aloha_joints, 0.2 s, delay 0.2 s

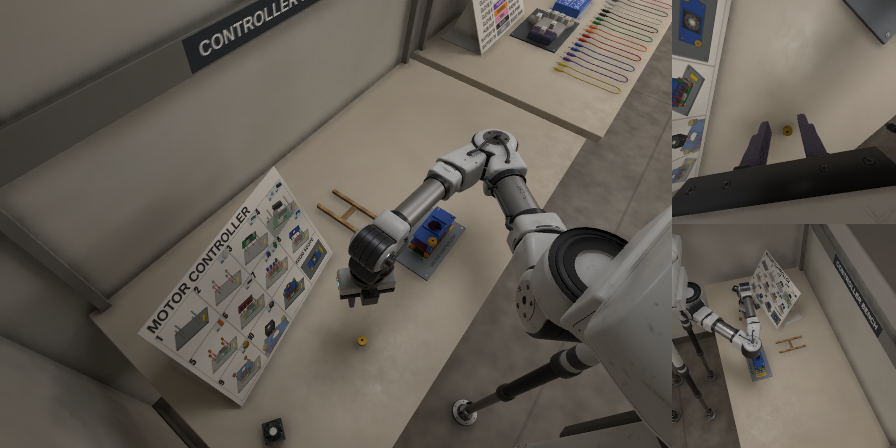R joints 45 82 -95 142 -99 94 128, 503 134 102, 0 -1 -100, -51 -86 0, 38. Torso joints 685. Base. Camera 291 412 900, 42 -38 -83, -64 -77 2
[0.784, 1.424, -1.662, 2.487, -1.731, 1.637, 2.234, 0.34, 0.685, 0.000, 0.000, 0.000]

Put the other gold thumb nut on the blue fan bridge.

[0.658, 1.412, -1.740, 2.534, -1.798, 1.607, 2.102, 0.34, 0.685, 0.000, 0.000, 0.000]
